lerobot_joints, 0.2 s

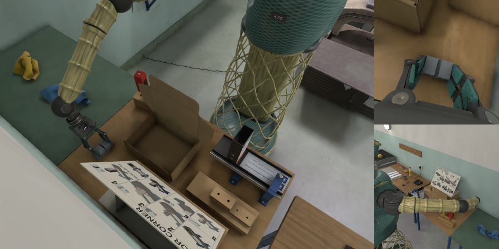R joints 80 46 66 53 -43 -61 -98, 878 -460 42, 3 47 -88, 100 -6 0, 60. Torso joints 826. Base. Camera 1102 125 988, -46 -27 -84, -51 86 0
{"j1.pos": 80.2, "j2.pos": 46.0, "j3.pos": 65.5, "j4.pos": 53.5, "j5.pos": -43.2, "j6.pos": -60.7, "j7.pos": -97.7, "grip.pos": 54, "t1.pos": 826.3, "forward.pos": 0.0, "left.pos": 0.0, "turn_left.pos": 0.0}

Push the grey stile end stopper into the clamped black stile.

{"j1.pos": 81.8, "j2.pos": 47.8, "j3.pos": 66.2, "j4.pos": 56.7, "j5.pos": -44.4, "j6.pos": -62.5, "j7.pos": -92.2, "grip.pos": 45, "t1.pos": 826.6, "forward.pos": 0.0, "left.pos": 0.0, "turn_left.pos": 0.0}
